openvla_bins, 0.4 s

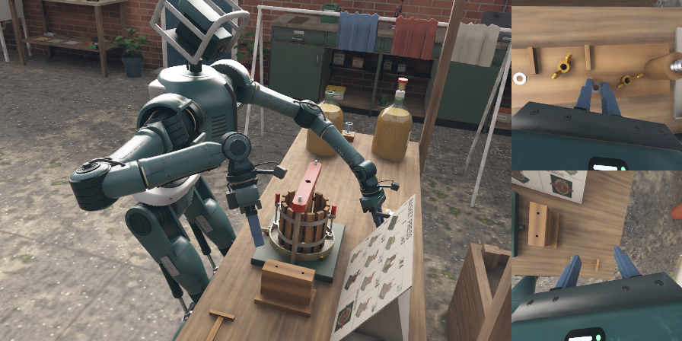R 3 147 997, 23 96 18, 10 16 -98, 60. L 447 193 1586, 32 92 22, -54 37 -75, 18. Base. Camera 913, 5 -88 -46

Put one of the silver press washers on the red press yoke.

128 128 128 128 128 128 139 129 111 119 128 128 128 0 128 128 128
